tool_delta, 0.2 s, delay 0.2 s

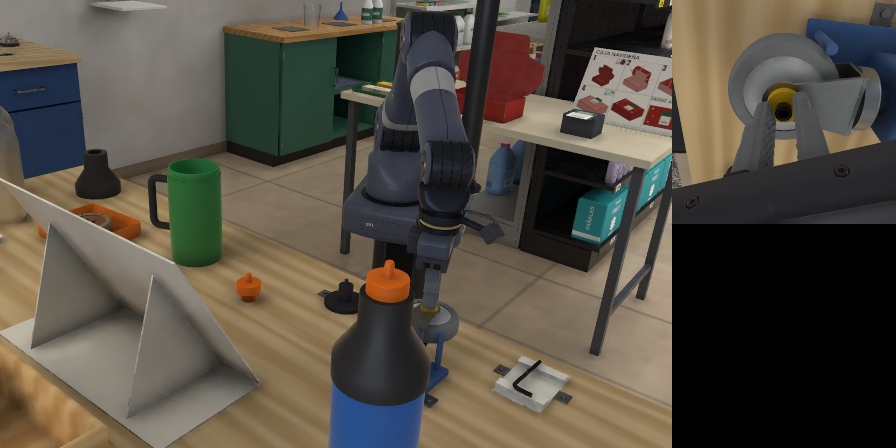R 179 526 931, 0 100 0, -28 0 -96, 18. Base. Camera 1438, 2 40 92, 100 -5 0

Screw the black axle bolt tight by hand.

R499500500500500397500 B500500500
